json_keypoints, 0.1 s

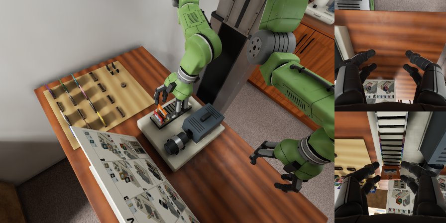R 357 83 126, 30 -11 -95, 0 99 -12, 46, tips 19 -31 146, 18 31 146, -18 32 147, -18 -32 147. L 259 444 150, 0 0 -100, 0 100 0, 67, tips 18 41 146, 18 -41 146, -18 -41 146, -18 41 146. Base. Camera 600 329 623, -39 -39 -83, -78 62 8
{"right": {"points": [321.7, 95.9, 239.5, 357.5, 49.6, 129.6, 357.2, 115.5, 121.8], "thumb": [18.6, -31.2, 146.5], "index": [18.4, 31.2, 146.4], "middle": [-18.4, 31.5, 146.5], "ring": [-18.4, -31.5, 146.9]}, "left": {"points": [258.9, 444.7, 270.4, 258.6, 487.6, 150.2, 258.6, 400.8, 150.6], "thumb": [18.5, 41.4, 146.3], "index": [18.4, -41.3, 146.5], "middle": [-18.4, -41.2, 146.4], "ring": [-18.4, 41.2, 146.3]}, "base": [0.0, 0.0, 0.000]}

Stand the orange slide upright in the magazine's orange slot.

{"right": {"points": [325.4, 95.3, 237.2, 360.7, 50.2, 126.7, 360.4, 116.0, 119.6], "thumb": [18.6, -31.3, 146.4], "index": [18.4, 31.4, 146.4], "middle": [-18.4, 28.3, 145.9], "ring": [-18.4, -28.2, 145.7]}, "left": {"points": [258.8, 444.9, 270.4, 258.4, 487.8, 150.2, 258.5, 400.9, 150.6], "thumb": [18.4, 41.7, 146.4], "index": [18.4, -41.8, 146.5], "middle": [-18.4, -41.7, 146.5], "ring": [-18.4, 41.6, 146.3]}}
